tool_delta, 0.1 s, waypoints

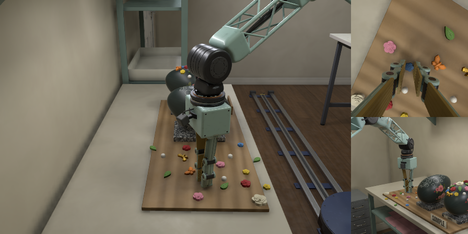R 81 548 748, 0 100 0, -33 0 94, 20. Base. Camera 1446, 0 43 90, 100 1 0

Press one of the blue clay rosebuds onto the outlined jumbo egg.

R497511453500500501494 B500500500
